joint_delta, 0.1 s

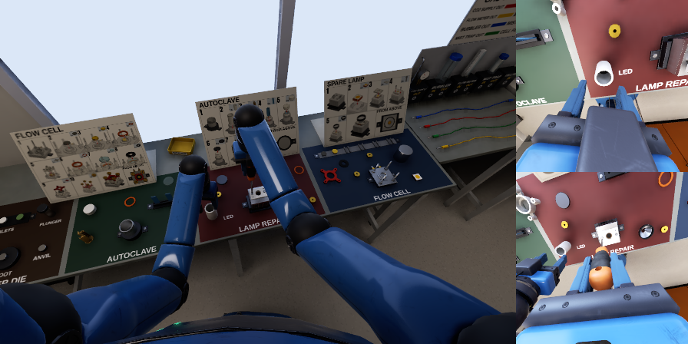R joints -29 38 72 0 -110 -164, 573 53 243, 0 0 -100, 22 -98 0, 32. L joints -1 11 90 0 -101 -3, 507 211 112, 0 0 -100, -5 -100 0, 56. Torso joints 845. Base. Camera 103 4 910, 57 3 -82, 6 -100 0

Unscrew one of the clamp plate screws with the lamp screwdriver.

R501502501501497750468 B500500500
